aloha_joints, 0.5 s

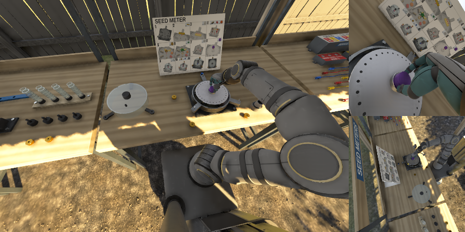R joints 138 29 120 123 -17 37 -15, 410 -130 79, 2 -1 -100, 100 5 2, 13, tips 10 22 104, 14 59 105, 5 37 53. Torso joints 411. Base. Head -10 58. Camera 7 146 519, 52 -9 -85, -17 -98 0
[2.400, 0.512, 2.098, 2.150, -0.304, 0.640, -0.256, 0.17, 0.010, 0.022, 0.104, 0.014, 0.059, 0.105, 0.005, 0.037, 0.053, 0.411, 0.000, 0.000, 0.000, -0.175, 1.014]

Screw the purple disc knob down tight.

[2.586, 0.234, 2.509, 2.133, -0.861, 0.948, 1.371, 0.01, 0.020, 0.064, 0.078, 0.021, 0.017, 0.079, 0.005, 0.037, 0.053, 0.412, 0.000, 0.000, 0.000, -0.174, 1.014]
